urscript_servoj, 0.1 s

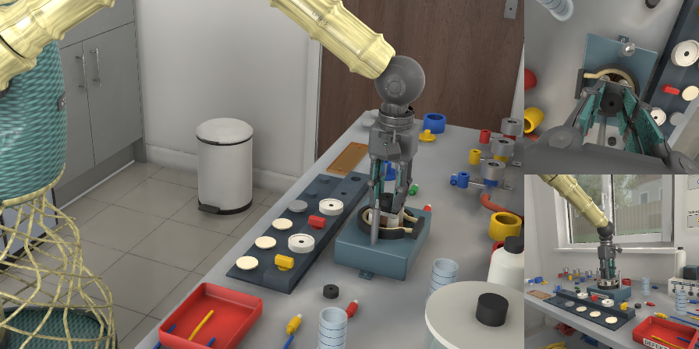R joints 127 -8 -20 76 24 -56 96, 901 -301 118, 0 0 -100, -89 45 0, 32. Torso joints 553. Camera 680 -1482 747, -1 90 -45, 100 2 1
servoj([2.2203, -0.1327, -0.3496, 1.3201, 0.4256, -0.9851, 1.6811])
rq_move(183)
set_torso([0.553])

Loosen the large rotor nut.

servoj([2.2440, -0.0660, -0.2511, 1.3242, 0.2874, -0.9564, 1.2803])
rq_move(196)
